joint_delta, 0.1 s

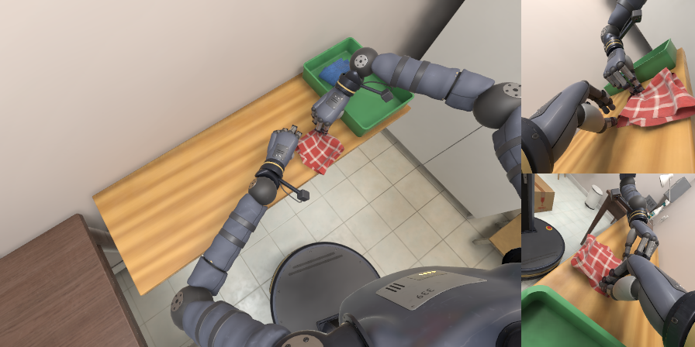R joints 80 24 -96 60 130 -73 -92, 560 -75 18, -4 7 -100, -45 89 8, 0, tips 16 44 124, 25 49 125, 6 46 125, -10 41 58, -21 40 53. L joints 26 37 -51 108 11 -18 33, 552 30 33, 50 -45 -74, -56 49 -67, 12, tips 15 -31 126, 24 -57 125, 6 -57 125, -10 -40 66, -21 -39 59. Torso joints 636. Base. Camera 228 238 751, 33 -10 -94, -32 -95 -1

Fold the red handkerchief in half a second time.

Rt500513494i497492497m499494496r499501499l500501499 L486532514520507519505496t500495499i501500500m500500500r500500500l501499500 B500500500
